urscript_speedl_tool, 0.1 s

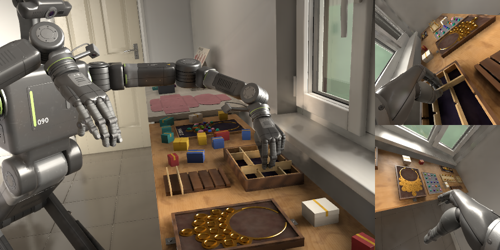R -210 209 712, 0 100 0, 79 0 -61, 96, tips 15 -12 123, 21 106 124, 4 106 125, -13 107 122, -28 104 102. L 202 419 972, 2 99 -10, -18 10 98, 0, tips 15 -39 124, 24 -52 126, 6 -53 125, -10 -43 56, -22 -42 51. Base. Camera 466, -2 28 96, 100 8 0

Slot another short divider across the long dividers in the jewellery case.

speedl(in_tool([0.000, 0.000, 0.000, 0.00, 0.00, 0.00]), a=5) # right
rq_move(0) # right
set_thumb([0.000, 0.000, 0.000]) # right
set_index([0.000, 0.000, 0.000]) # right
set_middle([0.000, 0.000, 0.000]) # right
set_ring([0.000, 0.000, 0.000]) # right
set_little([0.000, 0.000, 0.000]) # right
speedl(in_tool([-0.007, 0.004, 0.010, 0.00, 0.00, 0.00]), a=5) # left
rq_move(254) # left
set_thumb([0.000, 0.000, 0.000]) # left
set_index([0.000, 0.000, 0.000]) # left
set_middle([0.000, 0.000, 0.000]) # left
set_ring([0.000, 0.000, 0.000]) # left
set_little([0.000, 0.000, 0.000]) # left
set_base([0.000, 0.000, 0.00])
